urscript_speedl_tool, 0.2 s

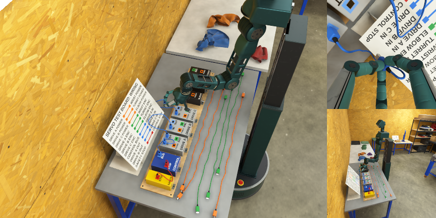R -49 1374 1135, -72 69 8, -69 -72 -3, 6, tips 0 -3 145, 13 8 150, -14 8 150. Base. Camera 1556, -4 78 62, 100 5 0

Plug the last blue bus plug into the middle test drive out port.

speedl(in_tool([0.122, -0.039, 0.008, 0.21, -0.38, 0.68]), a=5)
rq_move(240)
set_thumb([0.000, 0.000, 0.000])
set_index([0.000, 0.000, 0.000])
set_middle([-0.002, 0.000, 0.005])
set_base([0.000, 0.000, 0.00])
